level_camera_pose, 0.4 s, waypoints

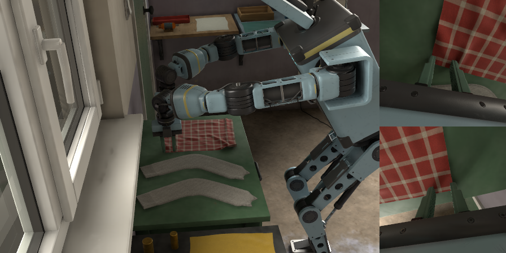R -142 935 1759, -1 100 -1, -100 -1 0, 29. L -134 937 1518, 1 100 2, 100 -1 8, 28. Base. Camera 1058, -3 49 87, 100 6 0
R464734690499600499400499500029 L466734629501600502600499508028 B500500500

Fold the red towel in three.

R464735690499600499400499500026 L466736629500600502600500508028
